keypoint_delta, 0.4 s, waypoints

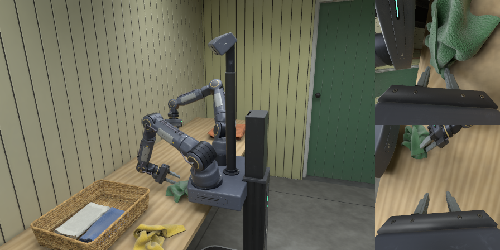R -125 581 1741, -5 93 -37, -99 0 13, 42. L -105 768 1482, 87 49 6, -49 87 -4, 36. Base. Camera 1612, -1 28 96, 100 5 0

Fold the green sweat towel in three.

R500500500 L522500501504495501502494501 B500500500
